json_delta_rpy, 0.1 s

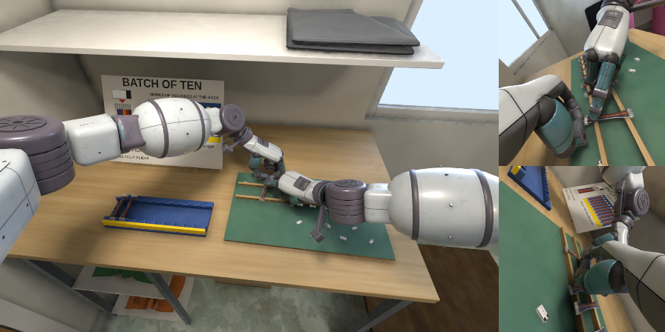R 674 -130 18, 45 -6 -89, 60 76 26, 0, tips 44 96 117, 41 136 149, 7 50 80. L 742 -66 12, -13 -7 -99, -4 100 -7, 0, tips 23 -50 131, 28 -65 134, 9 -56 79. Base. Head 0 46. Camera 199 -1 631, 70 0 -71, 0 -100 0

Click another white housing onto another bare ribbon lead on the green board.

{"right": {"position": {"x": -2.0, "y": 0.1, "z": 0.0}, "index": {"index_x": -1.1, "index_y": 0.1, "index_z": 0.0}}, "left": {"position": {"x": 4.0, "y": -1.1, "z": 1.0}, "thumb": {"thumb_x": -1.0, "thumb_y": 7.0, "thumb_z": 2.0}, "index": {"index_x": -2.0, "index_y": -9.0, "index_z": 2.0}, "middle": {"middle_x": 0.0, "middle_y": -0.3, "middle_z": 4.7}}}
